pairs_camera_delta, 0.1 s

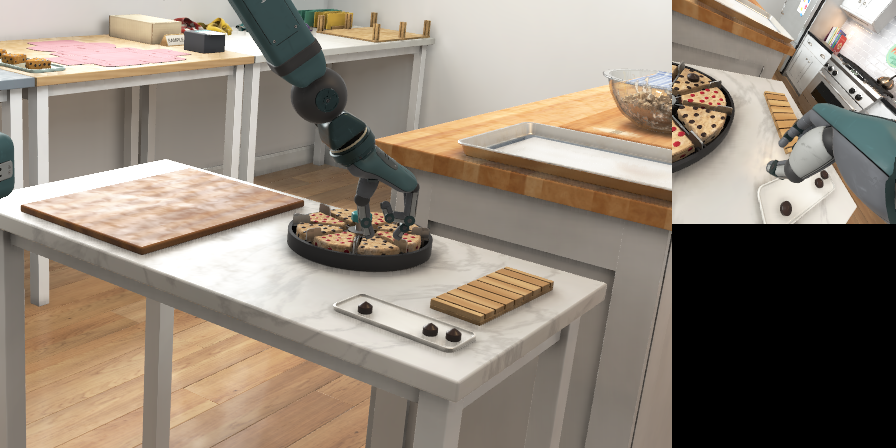R 70 10 1445, -9 89 45, 99 5 11, 15, tips 15 26 125, 16 68 125, 6 44 74. Base. Camera 534, 8 -95 -30

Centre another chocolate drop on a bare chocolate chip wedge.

position x=-13 y=+14 z=-56 rotation rx=-1.3 ry=+3.8 rz=+1.1 grip=+1 thumb thumb_x=+0 thumb_y=+0 thumb_z=+0 index index_x=+0 index_y=-1 index_z=+0 middle middle_x=+0 middle_y=+0 middle_z=+0
